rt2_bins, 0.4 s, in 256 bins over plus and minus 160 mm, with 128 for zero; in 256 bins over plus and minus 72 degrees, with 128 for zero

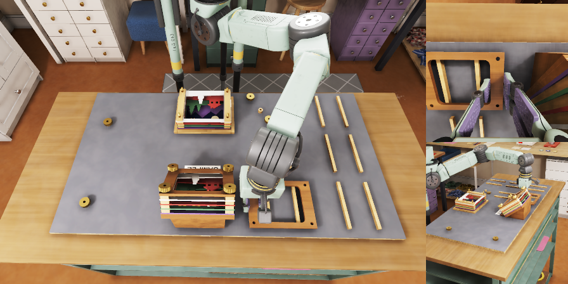R 815 -28 896, 0 0 -100, -24 -97 0, 24. Base. Camera 997 -160 1508, -52 10 -85, 22 98 -2

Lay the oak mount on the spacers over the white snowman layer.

0 127 128 174 128 128 128 215 128 128 128
